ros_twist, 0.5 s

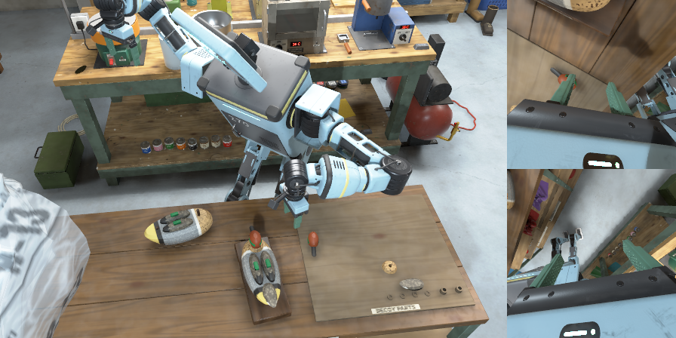R 308 -392 444, 0 0 -100, 0 -100 0, 110. L 367 345 123, 1 1 -100, -53 -85 -1, 58. Base. Camera 1078 695 1221, -55 -39 -74, -56 83 -1

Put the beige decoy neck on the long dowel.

right_twist: {linear: {x: 0.000, y: 0.000, z: 0.000}, angular: {x: 0.00, y: 0.00, z: 0.00}}
right_gripper: {position: 0.110}
left_twist: {linear: {x: -0.068, y: 0.221, z: -0.040}, angular: {x: -0.01, y: -0.01, z: 0.02}}
left_gripper: {position: 0.058}
cmd_vel: {linear: {x: 0.000, y: 0.000}, angular: {z: 0.000}}
